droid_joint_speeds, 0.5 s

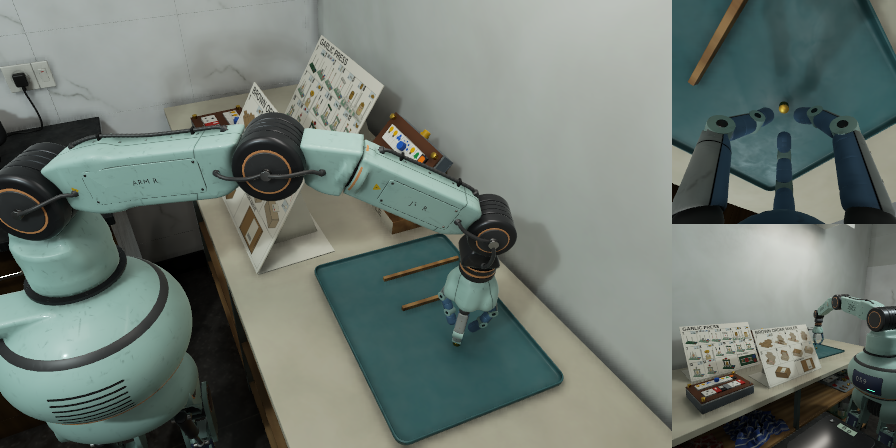R joints 111 75 41 5 66 50, -266 -649 58, 1 0 -100, -96 -29 -1, 28, tips 0 -22 146, 19 11 146, -19 11 147. Torso joints 317. Base. Camera -743 -241 792, 73 -24 -64, -32 -95 0

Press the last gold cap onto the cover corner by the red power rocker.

[0.00, 0.03, -0.01, 0.00, -0.02, 0.00, 0.81, 0.000, 0.000, 0.000, 0.000, 0.000, 0.000, 0.000, 0.000, 0.000, 0.000, 0.000, 0.000, 0.000]
